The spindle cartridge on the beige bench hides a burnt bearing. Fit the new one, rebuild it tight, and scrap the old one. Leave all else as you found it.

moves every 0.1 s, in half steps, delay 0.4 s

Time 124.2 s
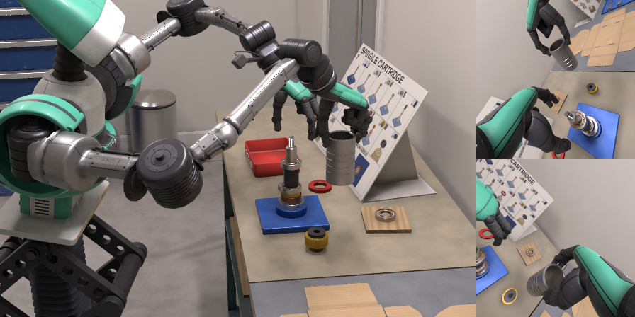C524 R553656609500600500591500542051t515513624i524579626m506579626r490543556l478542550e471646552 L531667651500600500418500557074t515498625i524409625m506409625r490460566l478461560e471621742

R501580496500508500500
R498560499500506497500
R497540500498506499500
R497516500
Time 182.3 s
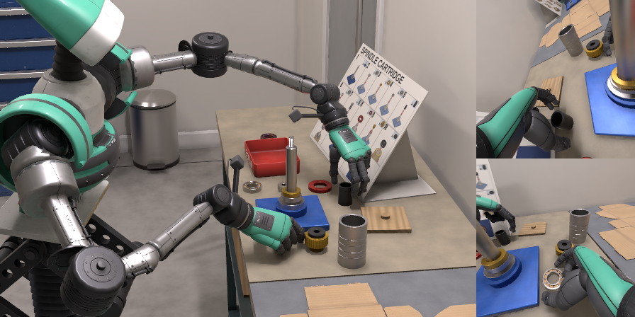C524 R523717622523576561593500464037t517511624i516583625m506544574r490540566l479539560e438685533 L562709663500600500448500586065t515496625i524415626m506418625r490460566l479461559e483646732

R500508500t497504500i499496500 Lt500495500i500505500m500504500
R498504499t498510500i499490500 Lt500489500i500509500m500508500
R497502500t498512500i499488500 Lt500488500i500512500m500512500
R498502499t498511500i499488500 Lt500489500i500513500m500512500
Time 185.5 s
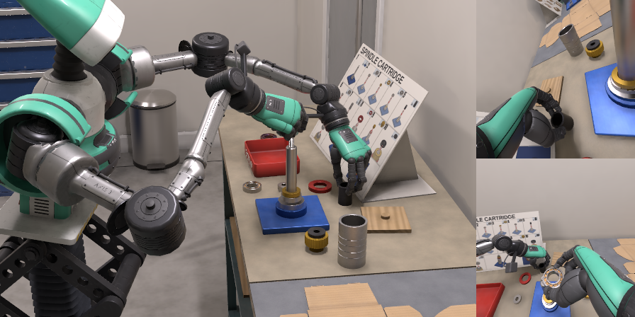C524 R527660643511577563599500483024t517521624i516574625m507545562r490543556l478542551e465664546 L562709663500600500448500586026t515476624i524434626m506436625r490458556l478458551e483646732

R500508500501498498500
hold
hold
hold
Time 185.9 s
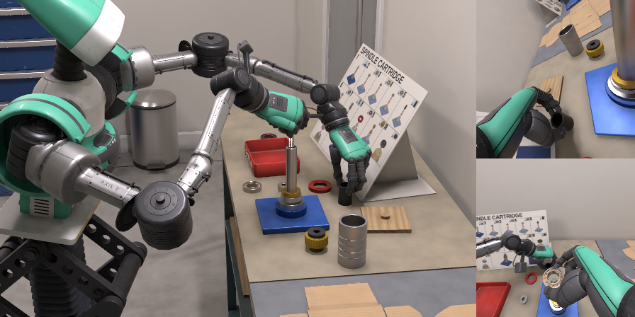C524 R527663648509577563599501486024t517521624i516574625m507545562r490543556l478542551e468664551 L562709663500600500448500586026t515476624i524434626m506436625r490458556l478458551e483647732

hold
R498500499
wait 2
R504514501 Lt501480495m500508497r500499499
R509530502
R507540501
R503538500
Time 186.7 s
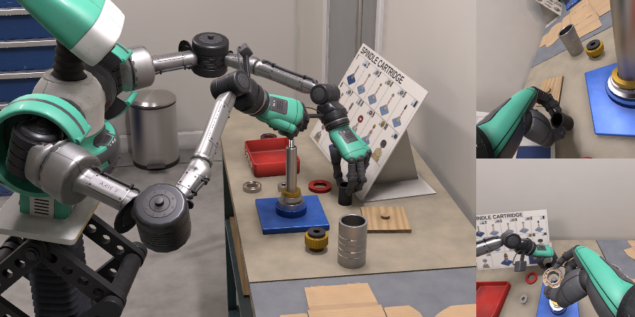C524 R527663648509576564599500487024t517521624i516574625m507545562r490543556l478542551e467665550 L562709663500600500448500586026t515476624i524434626m506436625r490458556l478458551e483647732

R500528497
R498516499
R499508504
R501506506
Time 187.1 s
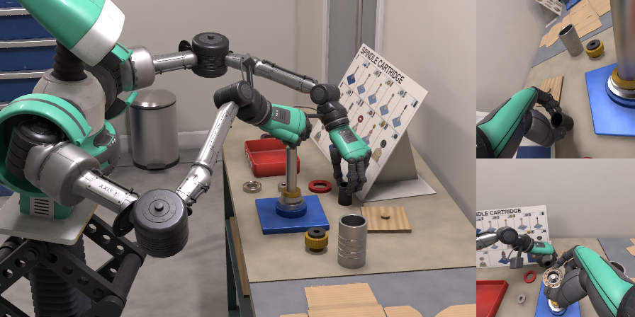C524 R529670649508576564599500487024t517521624i516574625m507545562r490543556l478542551e466668550 L562709663500600500448500586026t515476624i524435626m506436625r490457556l478458551e483647732

R500504503
R498506499
hold
hold
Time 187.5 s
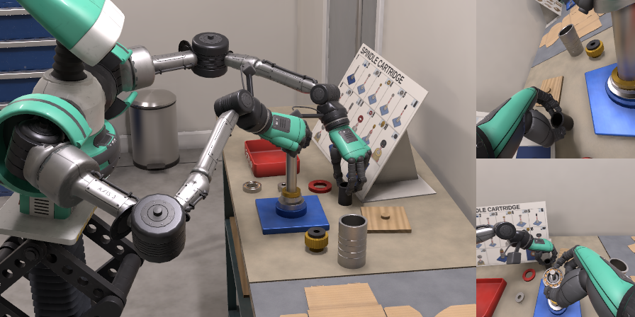C524 R529674649509576564599500487024t517521624i516574625m507545562r490543556l478542551e465670549 L562709663500600500448500585026t515476624i524435626m506436625r490457556l478458551e483647732

hold
R498522499
R498546499
R500566500
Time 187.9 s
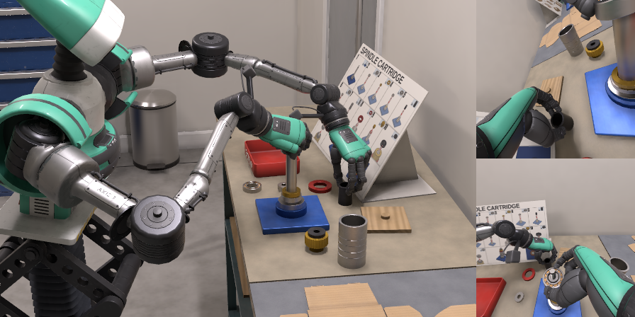C524 R529675649509576564599500487024t517521624i516574625m507545562r490543556l478542551e465670549 L562709663500600500448500585026t515476624i524435626m506436625r490457556l478458551e483647732

R500576500e482540500
R500576500
R498564499500502500500
R498546499
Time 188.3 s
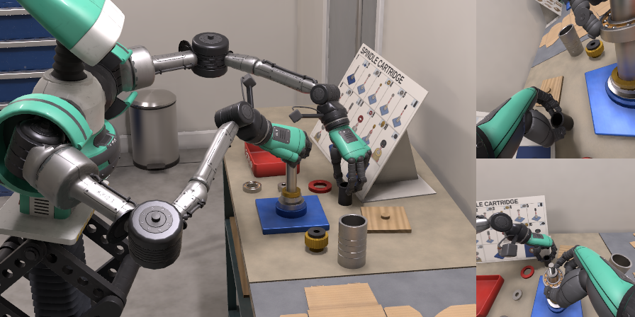C524 R529682649508576564599500487024t517521624i516574625m507545562r490543556l478542551e463673549 L562709663500600500448500585026t515476624i524435626m506435625r490457556l478458551e483647732

R499532502
R499516502
hold
hold
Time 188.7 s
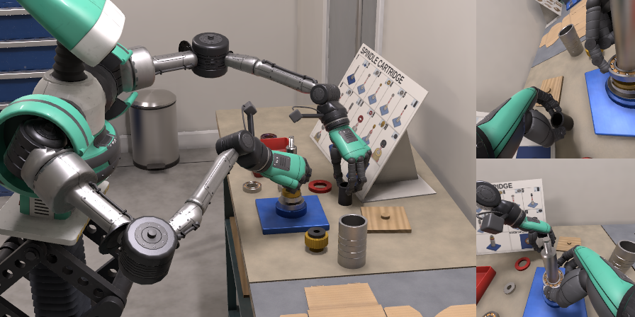C524 R529697649509576564599500486024t517521624i516574625m507545562r490543556l478542551e459680548 L562709663500600500448500586026t515476624i524435626m506435625r490457556l478458551e483647732

hold
R500504500t500521495i502479495
R500500500t500501500i500500501
Rt500499500i500501500
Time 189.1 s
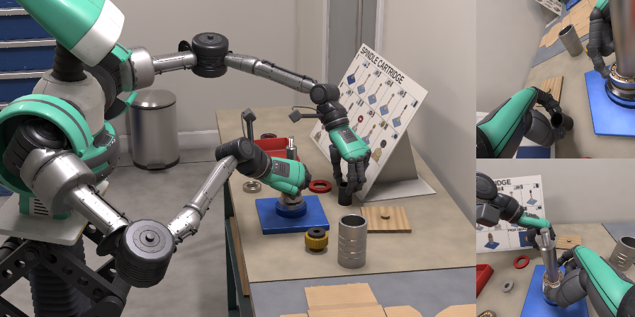C524 R529699649509576564599499486024t518521624i516574625m507545562r490543556l478542551e458682548 L562709663500600500448500586026t515476624i524435626m506435625r490457556l478458551e483647732

Rt500499500i500501500
R499500502t500499500i500501500
Rt500498500i500502500
Rt499490499i500509499m500499504r500500503l500499503
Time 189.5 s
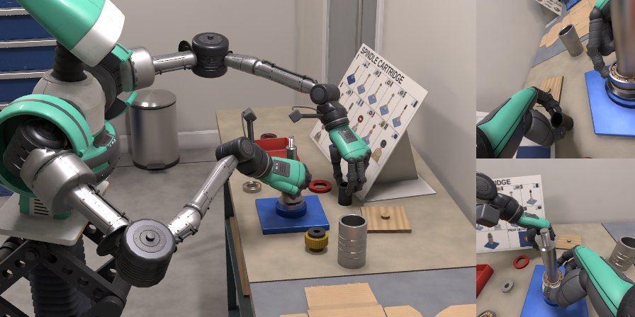C524 R529699649509576564599500486026t518519625i516576626m507545562r490543556l478542551e458681548 L562709663500600500448500585026t515476624i524435626m506435625r490457556l478458551e483647732

Rt498488499i499512499m500499506r500499504
Rt498492500i499508500m500501507r500498507l501498506
Ri499502500m500500506l500499503
R498498496t499498500i499500500m500500505r499500504l500500503 L500494500
R497494479t499495500i500504500m500499504r500500502l500500502 L500474500
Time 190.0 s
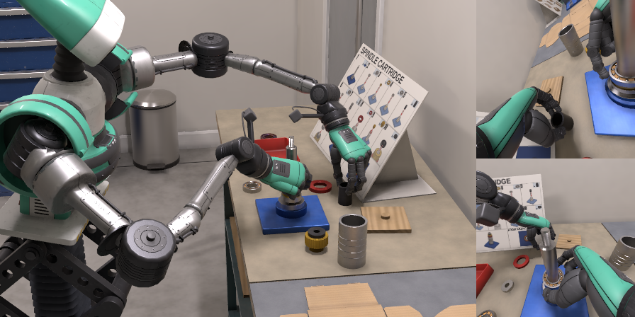C524 R529699649509576564599500486032t517515624i516579626m507544563r490543556l478542551e459682548 L562709663500600500448500586026t515476624i524435626m506435625r490457556l478458551e483647732

R493490458r500500502 L500448500
R490486437 L498422499500494500500e492462506
R489486429r500499502l500500501 L496402499500488500500e492450506
R499488442497498500500 L490392497500486500500e488448508
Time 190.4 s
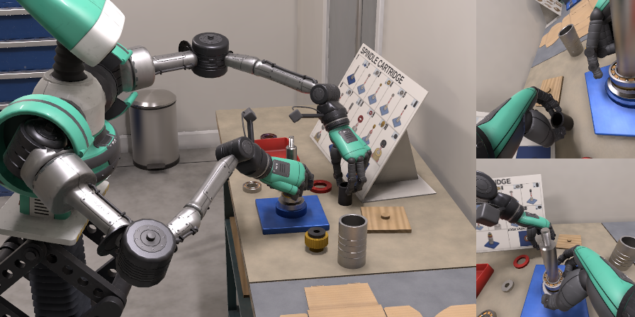C524 R529699649509576564599500486044t516507624i515587625m507544572r490541563l478540556e458681548 L562709664500600500448500586026t515476624i524434626m506435625r490457556l478458551e483647732

R509490461493496499500 L484394494500486500500e489454507
R519488471487492500500l501499501 L472400487500484500500e483452512
R524492471479488500500 L453412479499482502500e478452513
R534486463474484499500 L438418472500482500500
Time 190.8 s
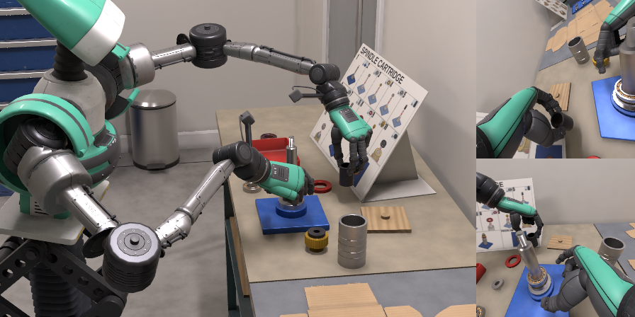C524 R528697637509576564599500486050t515502624i515591625m507544574r490541565l478540558e452678539 L562694663500600500444500583026t515476624i524434626m506435625r490457556l478458551e482639733

R539488457473484498500 L426430467502482501500
R544484453471484497500 L423430464500482500500
R544484453470484498500 L424434466499484502500
R544484453470482498500 L436444470500486503500
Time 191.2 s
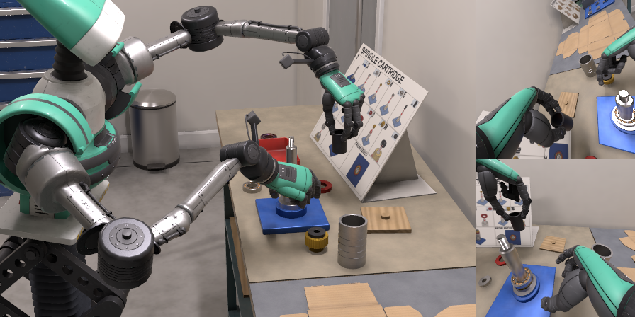C524 R531695629506582557600498492050t515502624i515591625m507544574r490540566l479539559e452673536 L556672661500600499435501576026t515476624i524434626m506435625r490457556l478458551e478629736

R544486453470482498500 L448456475500488503500e487468494
R544488453470484498500 L457474480500488500500e488474495
R543486452470484498500 L466492485500490500500e491484498
R540486455471484497500 L479512491500492500500
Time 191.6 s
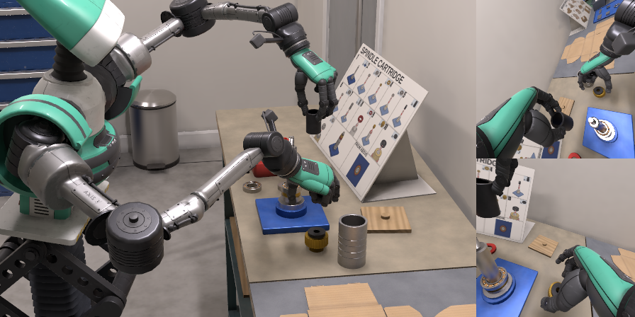C524 R541692618501592538600497505050t515502624i515591625m507544574r490540566l479539559e457666538 L540657653501600500425501566026t515476624i524435626m506435625r490457556l478458551e473620739

R536490460474486497500 L488528495500494503500
R530492470478488498500 L496520499
R519494480486492498500
R508496491 L500498500
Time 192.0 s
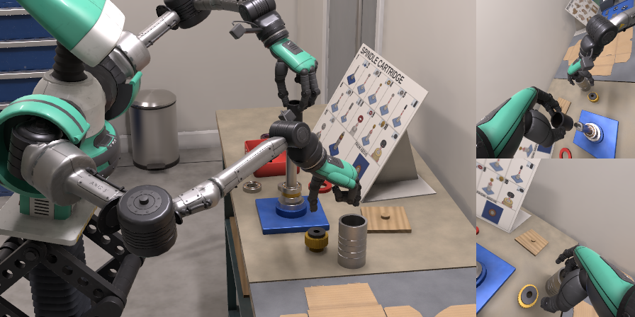C524 R550690607499599517598498519050t515502624i515591625m507544574r490540566l479539559e462660541 L531651648501600500419501559026t515476624i524435626m506435625r490457556l478458551e470615738

R501496496498500499500
hold
hold
hold
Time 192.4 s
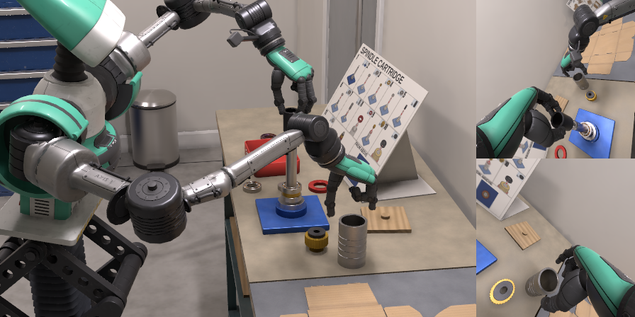C524 R557689600499600501596501528050t515502624i515591625m507544574r490540566l479539559e466657545 L529655648499600500418500557026t515476624i524435626m506435625r490457556l478458551e470616738

Rt500498500i501502500m499500504
Rt500494500i503507500m499505523
Rt500489500i506512500m498523543
Rt500488499i507512499m499555545
Rm500557528
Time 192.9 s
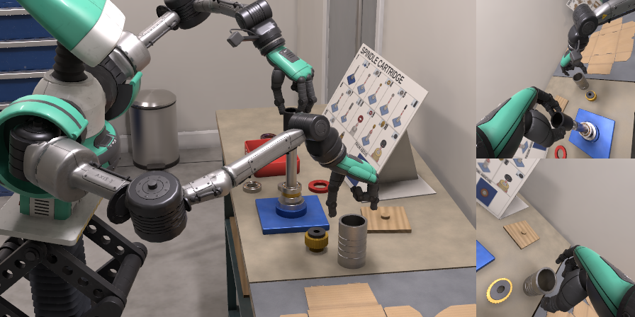C524 R557688599500600500596500528050t515502624i515591625m506544574r490540566l479539559e466656545 L529655648499600500418499557026t515476624i524435626m506435625r490457556l478458551e470616738

Rm503538507
Rm502516500
hold
R500502500t500502501i501497501m500496501 L498502499
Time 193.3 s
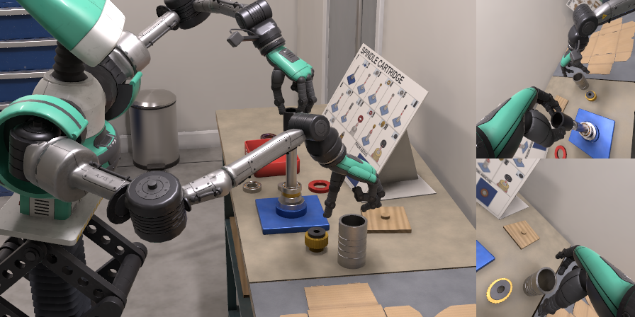C524 R557688599500600500596500528087t515490624i522605625m504579623r490540566l479539559e466656545 L529655648499600500418499557026t515476624i524435626m506435625r490457556l478458551e470616738

R500518500t500507502i501491501m500489500 L501516498
R500536503t500511501i500489500 L503532500
R500540503t500512500i500491499m500496499 L503540500
R499534502i500498499m500496499 L502540501
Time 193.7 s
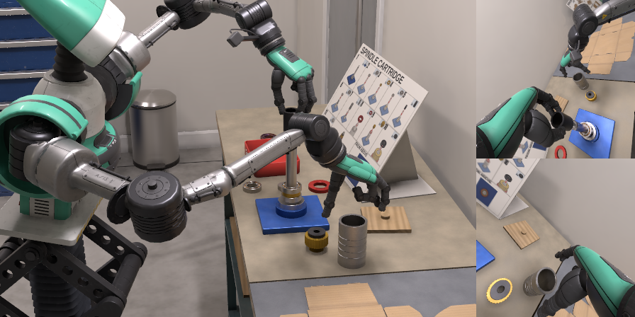C524 R557688599500600500596500528096t515488623i523604625m506606626r490540566l479539559e466657545 L529655648499600500418500557026t515476624i524435626m506435625r490457556l478458551e470616738

R498520499t500502500i500499500m500496500 L500534500e502504501
Rt500503500i500497500m500496500r500500499 L497524500
Rt501500500i500499500m500499500 L497510500500500497500
hold
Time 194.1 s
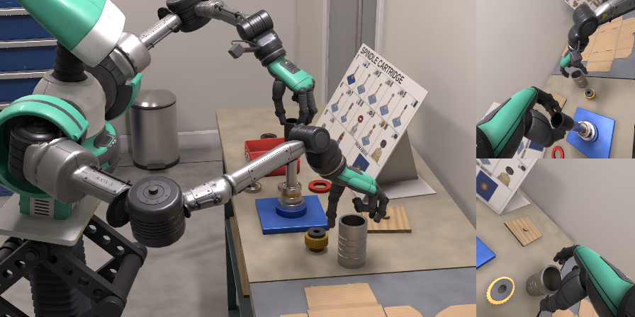C524 R558695600500600500596500528078t515501625i524592625m506595625r490540566l479539559e465659545 L530663648499600500418499557026t515476624i524435626m506435625r490457556l478458551e471618739

Rt500499500
hold
hold
hold
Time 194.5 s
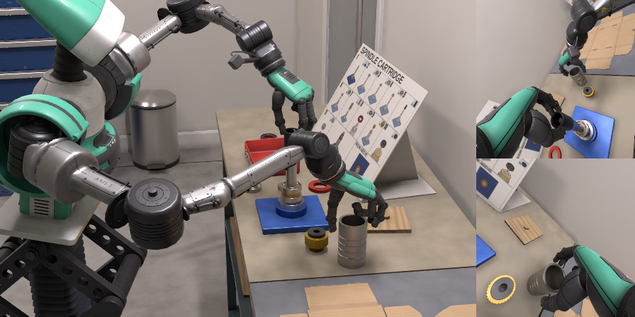C524 R557697600500600500596500528073t515503624i524591625m506591625r490540566l479539559e465660544 L529667648500600500418500557026t515476624i524434626m506435625r490457556l478458551e471619739

hold
L500496500
hold
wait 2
L500518500
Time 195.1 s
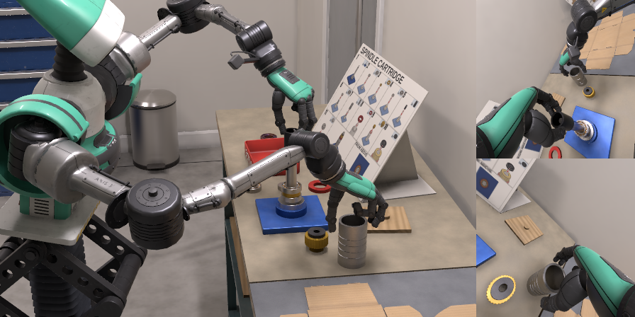C524 R557697600500600500596500528074t515502624i524591625m506592625r490540566l479539559e465660544 L530667648500600500418500557026t515476624i524435626m506435625r490457556l478458551e471619739

L500542500
L500562500
L502568501
L502566501e508518499
